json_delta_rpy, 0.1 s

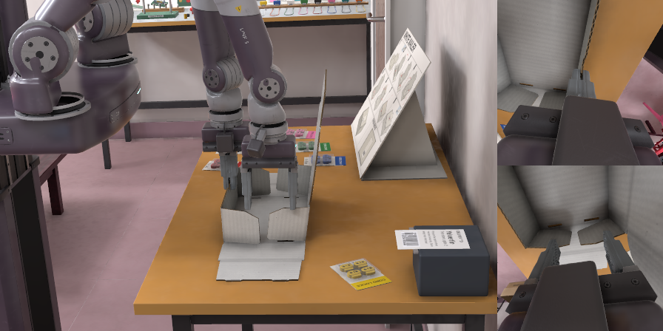R 426 -125 87, -2 0 -100, 100 1 -2, 72. L 333 21 72, 0 0 -100, -100 0 0, 3. Base. Camera 550 -1542 652, -11 94 -33, 99 9 -5

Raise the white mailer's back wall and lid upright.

{"right": {"position": {"x": -1.4, "y": 0.2, "z": -1.2}, "rotation": {"roll": -0.1, "pitch": -0.7, "yaw": 0.0}}, "left": {"grip": 0.00}}
